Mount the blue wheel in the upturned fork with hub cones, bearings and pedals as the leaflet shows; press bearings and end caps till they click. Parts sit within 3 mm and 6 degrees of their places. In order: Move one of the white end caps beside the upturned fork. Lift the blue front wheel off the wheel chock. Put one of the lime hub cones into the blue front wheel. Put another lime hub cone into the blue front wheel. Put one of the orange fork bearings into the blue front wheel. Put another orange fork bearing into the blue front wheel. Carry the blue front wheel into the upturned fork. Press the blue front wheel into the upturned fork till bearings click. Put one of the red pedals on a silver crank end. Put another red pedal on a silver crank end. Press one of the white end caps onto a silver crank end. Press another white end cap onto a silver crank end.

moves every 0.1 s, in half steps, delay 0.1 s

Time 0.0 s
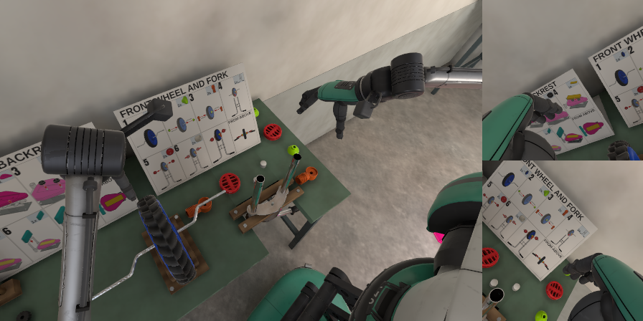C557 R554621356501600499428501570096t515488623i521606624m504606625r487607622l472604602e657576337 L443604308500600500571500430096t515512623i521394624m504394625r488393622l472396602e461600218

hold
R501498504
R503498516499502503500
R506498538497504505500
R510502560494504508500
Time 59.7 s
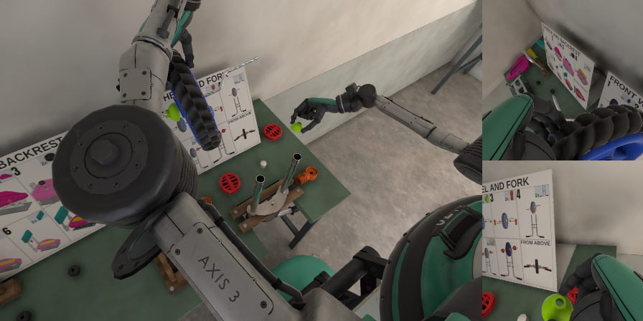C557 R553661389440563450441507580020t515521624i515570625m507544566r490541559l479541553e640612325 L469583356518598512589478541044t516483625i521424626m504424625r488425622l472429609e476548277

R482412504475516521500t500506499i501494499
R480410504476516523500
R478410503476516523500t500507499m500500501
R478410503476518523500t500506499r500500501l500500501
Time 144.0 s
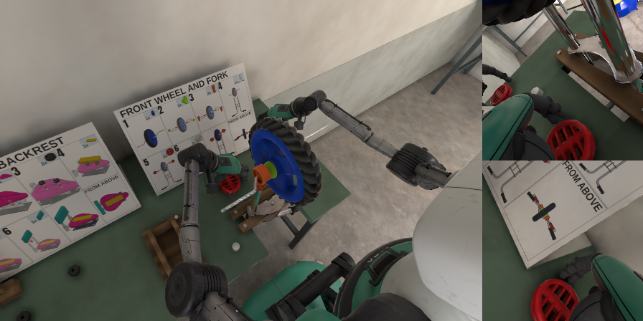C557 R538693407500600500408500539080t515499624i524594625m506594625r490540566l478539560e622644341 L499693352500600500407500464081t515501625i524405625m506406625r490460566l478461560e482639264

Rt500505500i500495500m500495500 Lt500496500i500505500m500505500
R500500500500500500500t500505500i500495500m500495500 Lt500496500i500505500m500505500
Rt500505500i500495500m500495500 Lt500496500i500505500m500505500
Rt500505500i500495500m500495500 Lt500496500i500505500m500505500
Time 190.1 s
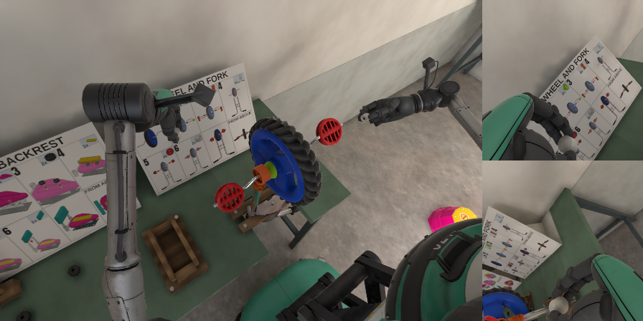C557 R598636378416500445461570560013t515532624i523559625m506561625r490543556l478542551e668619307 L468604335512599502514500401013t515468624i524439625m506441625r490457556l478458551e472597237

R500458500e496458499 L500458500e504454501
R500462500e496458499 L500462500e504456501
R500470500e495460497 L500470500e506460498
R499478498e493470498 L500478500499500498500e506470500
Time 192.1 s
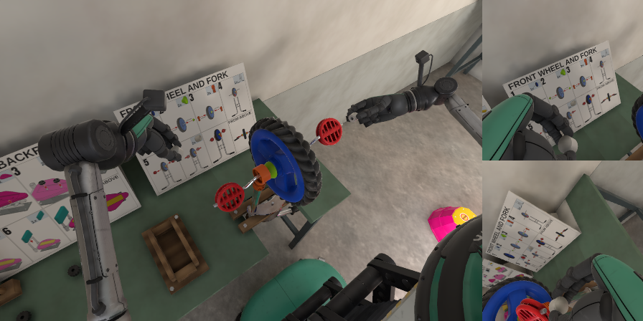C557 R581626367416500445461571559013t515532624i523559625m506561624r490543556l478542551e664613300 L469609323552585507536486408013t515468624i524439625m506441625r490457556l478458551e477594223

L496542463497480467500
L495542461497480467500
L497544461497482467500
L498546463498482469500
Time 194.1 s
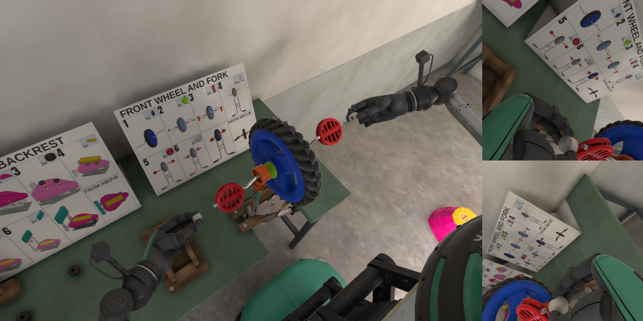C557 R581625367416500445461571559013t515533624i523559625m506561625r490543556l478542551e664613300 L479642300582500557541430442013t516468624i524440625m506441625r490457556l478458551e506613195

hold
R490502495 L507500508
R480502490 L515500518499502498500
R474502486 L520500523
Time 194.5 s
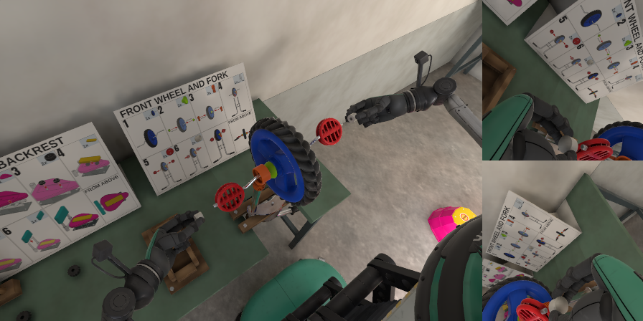C557 R580626366416500445461571559013t515533624i523559625m506561625r490543556l478542551e664613300 L480642301582500557541429442013t516468624i524440625m506441625r490457556l478458551e506614195

R474502486 L520500523
R481502487 L518500517
R489500491500498500500 L511500509
R495500497 L507500502
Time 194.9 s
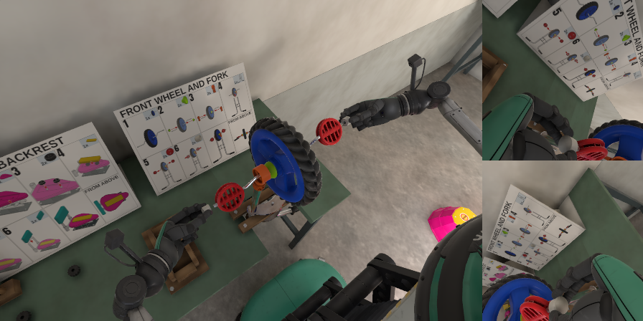C557 R575626363417500445461571559013t515533624i523559625m506561625r490543556l478542551e663614298 L484642305582500557540429442013t516468624i524440625m506441625r490457556l478458551e507615197

hold
hold
hold
R499498498 L501498502502500499500
R497498497 L503498503
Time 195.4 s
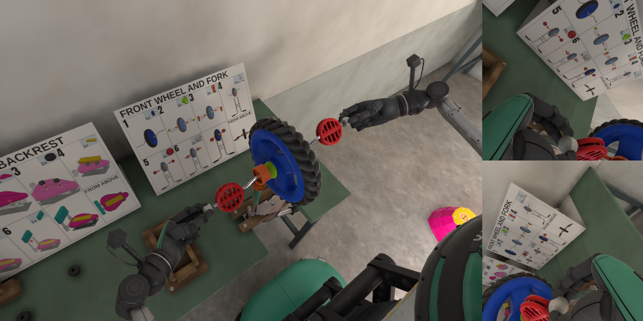C557 R575626363417500444461571559013t515533624i523559625m506561625r490543556l478542551e662614299 L484642305582500557540429442013t516468624i524440625m506441625r490457556l478458551e507615197

R494500496 L505500503
R494500496 L505500503t501480493
R495500497m499490495 L506500504
R495498497 L506500504500498500500
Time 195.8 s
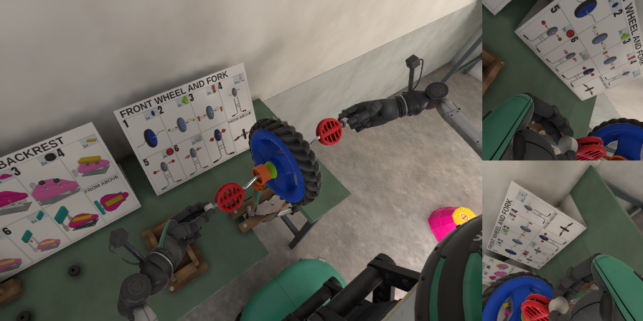C557 R574626362417500444461571559013t515533624i523559625m506561625r490543556l478542551e662614298 L485642306582499557540429441013t515468624i524440625m506441625r490457556l478458551e508615197

R494498496499502498500 L506500504
R494500496 L506500504
R496500495 L505498503
hold
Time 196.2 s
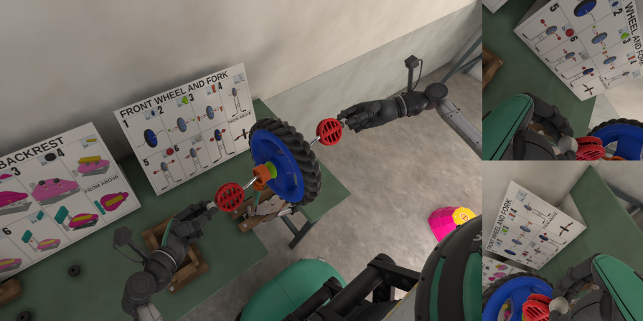C557 R572626361416500445462571559013t515532624i523559625m505561625r490543556l478542551e662614298 L486642307582499558540429442013t515468624i524440625m506441625r490457556l478458551e509615198

hold
R500500500
hold
L502500499
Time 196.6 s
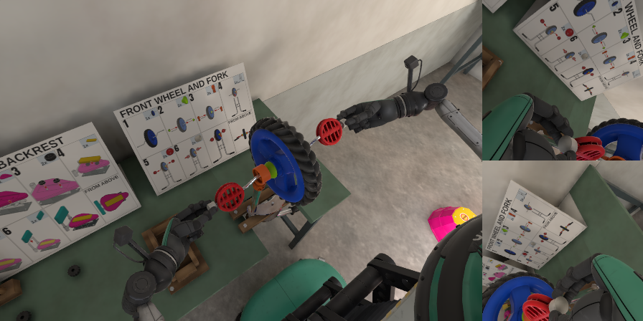C557 R572626361416500445462571559013t515532624i523559625m505561625r490543556l478542551e662614298 L486642307582499558540429442013t515468624i524440625m506441625r490457556l478458551e509615197

R498498501 L504500499
R496498501 L506500498
R495500504 L505500496
R494500502 L506500498
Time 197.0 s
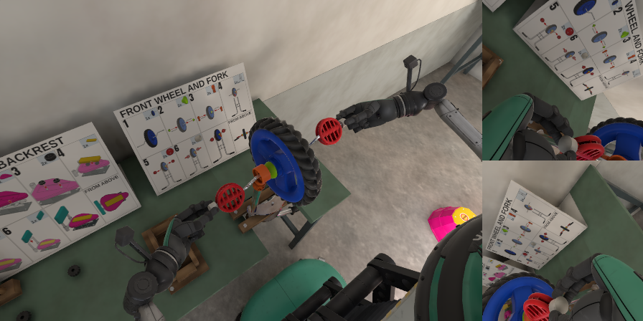C557 R572626362416500445462571559013t515532624i523559625m505561625r490543556l478542551e662614298 L487642306582499558540429442013t515468624i524440625m506441625r490457556l478458551e509615197

R496498499
R494498496 L505500503
R494500496 L506498504
R494500496 L508498504
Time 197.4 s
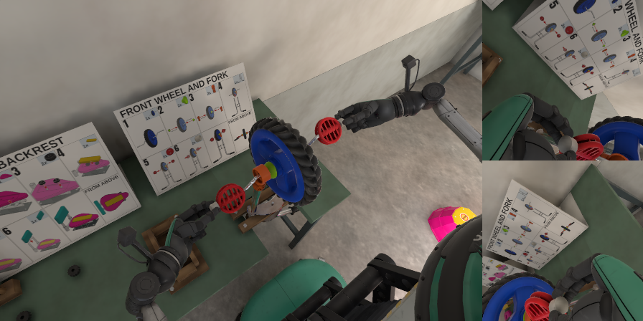C557 R571626361416500445462571559012t515532624i523559625m505561625r490543556l478542551e662614298 L488643307582499557540429442013t515468624i524440625m506441625r490457556l478458551e509615197

R492500494 L508498506
R489500493 L511500507
R486500490 L513500508
R486500490m501492497 L515500508
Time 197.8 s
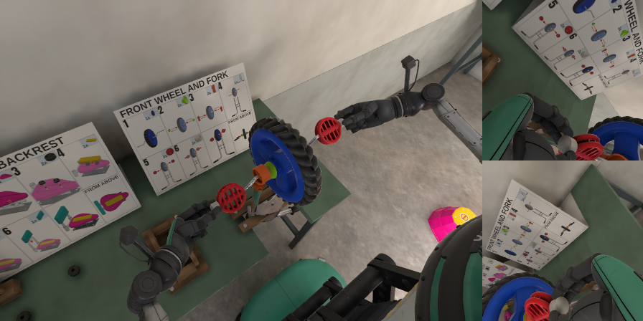C557 R570626361416501446462571559012t515532624i523558625m505560624r490543556l478542551e661615298 L488642307582499558541430442013t515468624i524440625m506441625r490457556l478458551e510616197

R486500490 L516498509
R486500490
L515498508
hold
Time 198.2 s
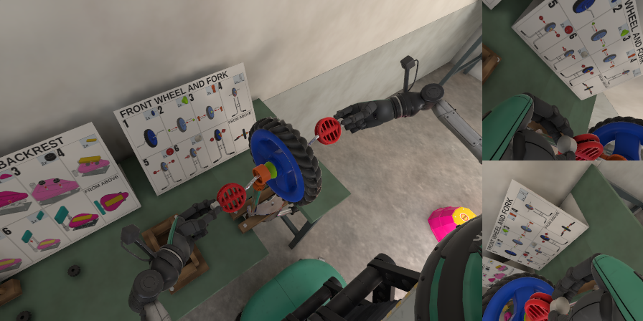C557 R570626361416501446462571559012t516532624i523558625m507560624r490543556l478542551e661615298 L489643308581500558541430442012t514468624i524440625m506441624r490457556l478458551e510616197

hold
R490500491t500519494i499492497m499493498 L512498504t504480494m500508498
R494500494 L507498502
R499500496 L501498497
R501500497t500520493 L496498495
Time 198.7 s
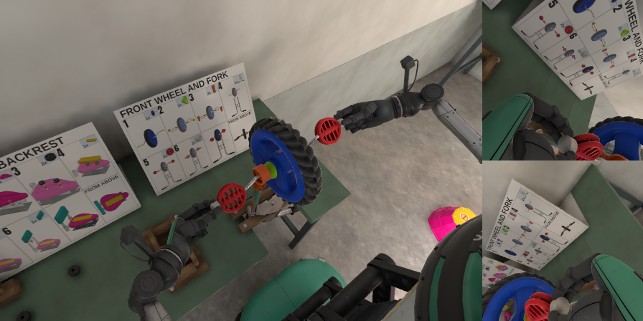C557 R570626361416501446462571559012t516532624i523558625m506560624r490543556l478542551e661615298 L488643307582499558541429442013t514468624i524440625m506441625r490457556l478458551e510616197

R502498499 L494498496
R503498501 L492498494
hold
hold
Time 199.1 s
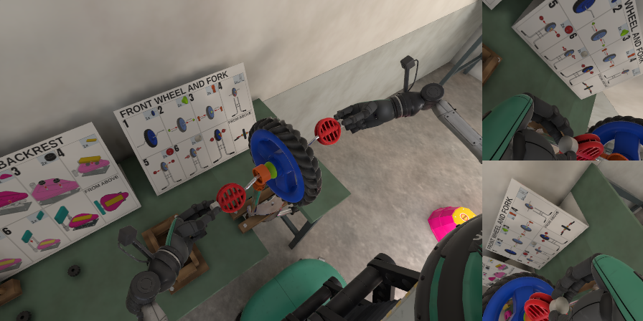C557 R570626361416500445462571559012t515532624i524558625m506561625r490543556l478542551e661615298 L488642307582499557540429442013t515468625i524440625m507441626r490457556l478458551e509616197

hold
R502498499t500510497i499495498m500496498 L497500499t502489497i499506498m500504498
R499498498501500502500t500499500i500499500m500499500 L500500500t499500500i500501500m500501500
Ri500501500m500501500 Lt500501500i500499500m500499500
R500498500t500499500i500502500m500502500 L499498496t500501500i500498500m500498500
R511498507t500499500i500502500m500503500 L489498491t500502500i500498500m500498500
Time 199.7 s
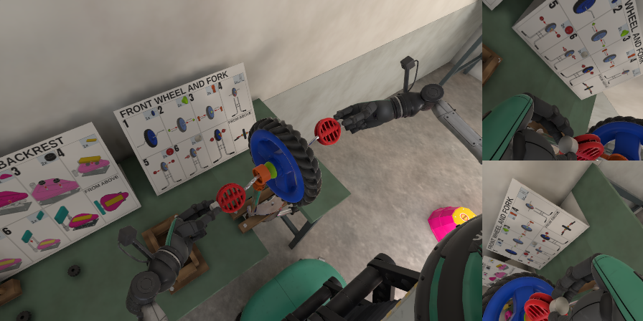C557 R570626361416500445461571559016t515530624i524560625m506562625r490543556l478542551e661615298 L488643307582499558540429442016t514470625i524439625m507440626r490457556l478458551e509615197

R527500516t500498500i500503500m500503500 L475500483t500502500i500497500m500497500
R541500526t500491500i500511500m500509500r500499504l500499503 L459500474t501507500i500491500m500490499r500502504l500501501
R548498530t500487500i500515500m500514500r500499503 L452500470t501511500i500486500m500485499r500501503l500502505
R551498533t500483500i500519500m500517500r500498507l501498506 L447498467t501515499i499483500m500483499r500502507l500501504
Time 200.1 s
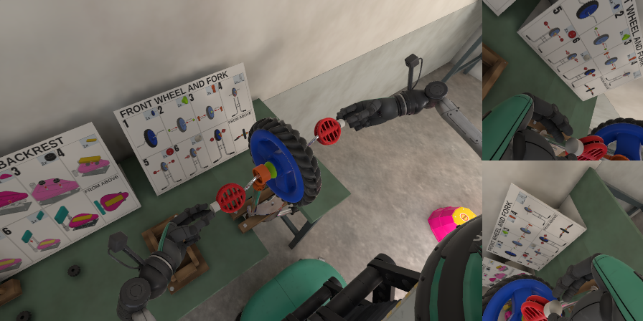C557 R574626364416500445461571559022t515528624i524564625m506566625r490543556l478542551e662614299 L483643303582499558540429442023t514473625i524435625m507435626r490457556l478459551e508615196

R551500532t500482500i500518500m500517500r500499504l500499503 L449500468t500517499i499483500m500483500r500500504l500501503
R541500526t500482500i500518500m500517500l500500503 L459500474t500518500i500482500m500483500r500500504l500500502
R527500518t500482500i500518500m500518500r500500502l500500502 L473500482t500519500i500483500m500483500r500500502
R514498510t500482498i500515500m500518500r500500502 L487498492t500518499i500486500m500483500r500500502l501500502
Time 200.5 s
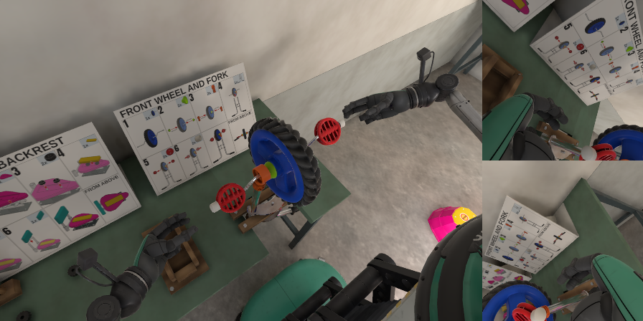C557 R584626371416500445461571559065t515507625i524587625m506588625r490541562l478540556e664612303 L473643297582499557540429442063t515492624i524413626m507414625r490459563l478460556e504613196

R505498503t500487498i500510499m500513500r500500502 L497498497t500514498i500490499m500485500r500500502
Ri500507499r500500502l501500501 Li500492499r500500502l501500502
Lr500501501
Lr500501501
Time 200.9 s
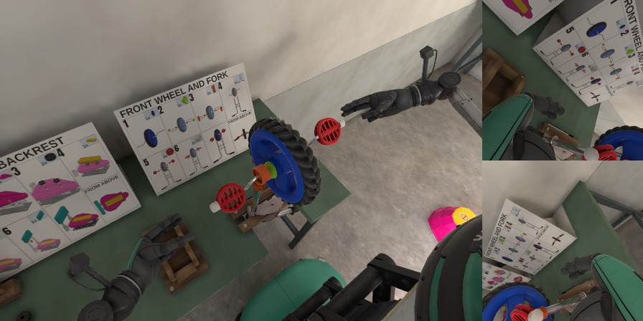C557 R586626372416500445461571559096t515489623i524603625m506606625r490541564l478540558e664611303 L471642296582499558540429442096t515511623i524397625m507395625r490459565l479460558e503612196

Rr500499501l500499501 Ll500501501
hold
R498502501
hold
R500500500
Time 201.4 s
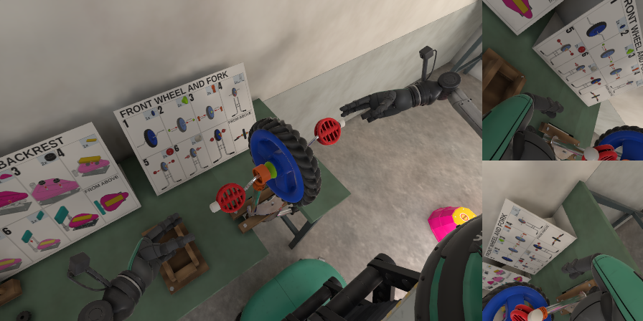C557 R586626372416500445461571559096t515488623i524606624m506606625r490540566l479539559e664611303 L471642296582499558540429442096t515512623i524394624m507393625r490460566l479461559e503612196

hold
L500500500
hold
hold
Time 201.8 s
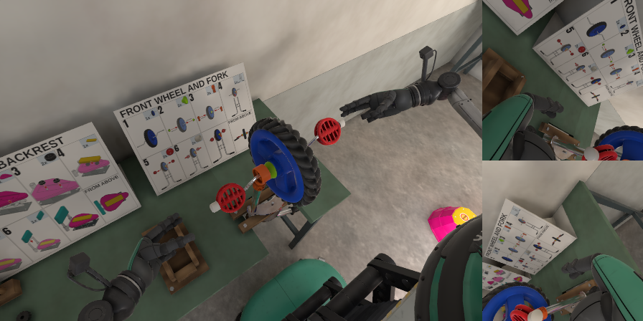C557 R586626372416500445461571559096t515488623i524606624m506606625r490540566l478539559e664611303 L471642296582499558540429442096t515512623i524394624m507393625r490460566l479461559e503612196

hold
hold
hold
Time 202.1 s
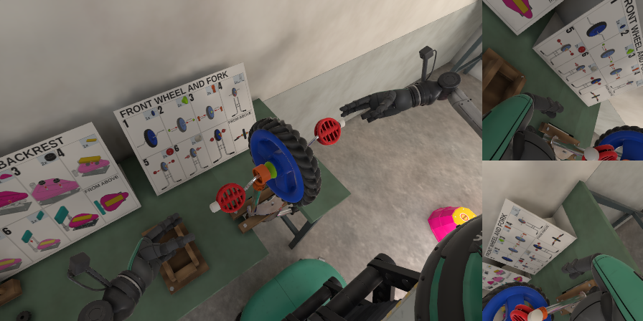C557 R586626372416500445461571559096t515488623i524606624m506606625r490540566l478539559e664611303 L471643296582499558540429442096t515512623i524394624m507393625r490460566l479461559e503612196

hold
hold
hold
hold
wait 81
done
